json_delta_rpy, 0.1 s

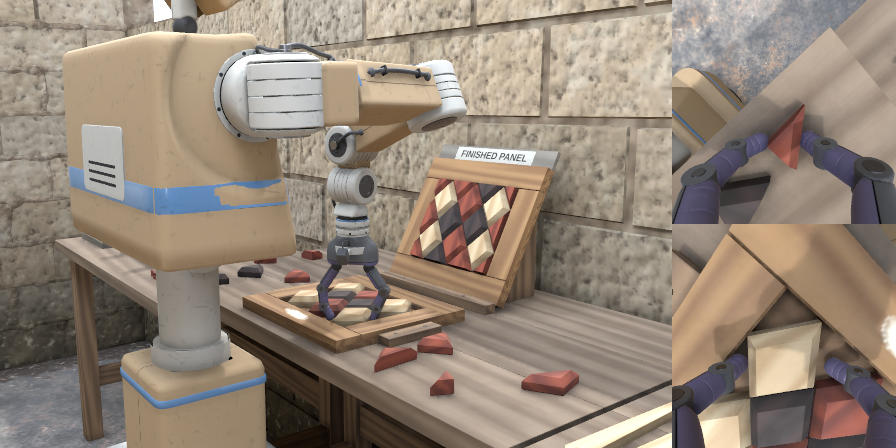R 299 -37 106, 0 0 -100, -62 78 0, 66, tips 0 -39 146, 0 43 146. L 214 479 97, -13 11 -98, 64 77 0, 25, tips 0 21 146, 0 -21 147. Base. Camera -424 -1027 487, 56 81 -17, 82 -57 -1

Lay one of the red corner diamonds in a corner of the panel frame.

{"right": {"position": {"x": -0.1, "y": -0.2, "z": 7.0}, "grip": 0.58, "index": {"index_x": 0.0, "index_y": -0.8, "index_z": 0.9}}, "left": {"position": {"x": 0.0, "y": -0.3, "z": 7.5}, "grip": 0.08}}
